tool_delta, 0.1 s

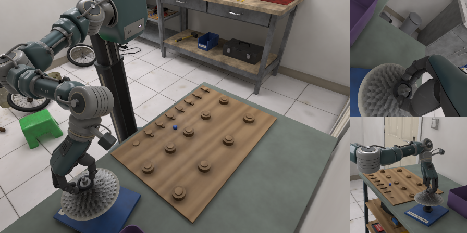R -254 503 322, 5 100 6, -79 8 -61, 31, tips 18 25 123, 25 71 126, 6 72 125, -10 43 56, -22 42 51. Base. Camera 653, -2 67 74, 100 4 0

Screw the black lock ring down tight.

R499500504500499500516t496488501i499506500m500505500r500498505l501498504 B500500500
